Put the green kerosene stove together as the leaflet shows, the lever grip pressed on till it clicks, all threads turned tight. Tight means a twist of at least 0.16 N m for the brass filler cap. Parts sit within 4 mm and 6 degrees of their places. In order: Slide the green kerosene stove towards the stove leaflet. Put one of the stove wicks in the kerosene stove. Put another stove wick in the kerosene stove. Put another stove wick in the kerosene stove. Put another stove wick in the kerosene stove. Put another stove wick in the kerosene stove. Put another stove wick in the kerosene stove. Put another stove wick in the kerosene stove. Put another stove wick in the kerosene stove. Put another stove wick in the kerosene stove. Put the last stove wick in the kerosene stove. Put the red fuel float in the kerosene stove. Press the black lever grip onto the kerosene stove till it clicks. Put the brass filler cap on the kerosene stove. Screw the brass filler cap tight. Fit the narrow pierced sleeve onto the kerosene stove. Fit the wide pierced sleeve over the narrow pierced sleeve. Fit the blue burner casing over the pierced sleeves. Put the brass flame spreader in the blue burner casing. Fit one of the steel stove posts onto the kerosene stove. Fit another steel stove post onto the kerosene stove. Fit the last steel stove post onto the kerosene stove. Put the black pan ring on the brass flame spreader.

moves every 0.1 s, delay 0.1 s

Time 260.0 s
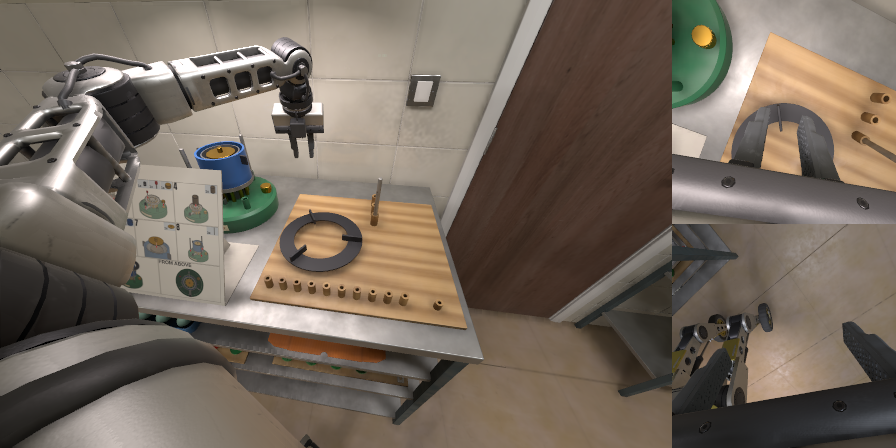C541 R606568222500600500584500446110e604541156 L479563394499596529600501501029e426518330 E533541

L553504492496518500500e537497509
L550504492496519500500
L545504492497519500500
L541505493497518501500
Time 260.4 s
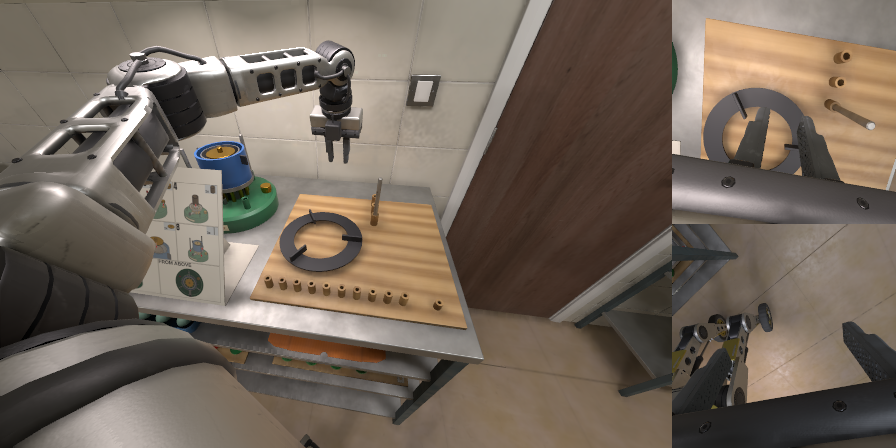C541 R606568222500600500584500446110e604541156 L502565390506597522597500475029e442517334 E533541

L539506494497516501500
L539507494497513501500
L535509494498509501500
L529512495
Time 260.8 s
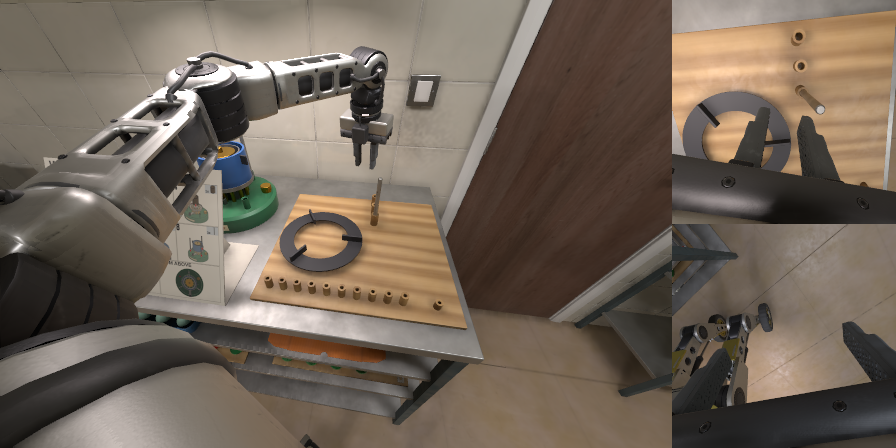C541 R606568222500600500584500446110e604541156 L519567387509598516588500453029e457518335 E533541

L519511498
L509506500
hold
hold
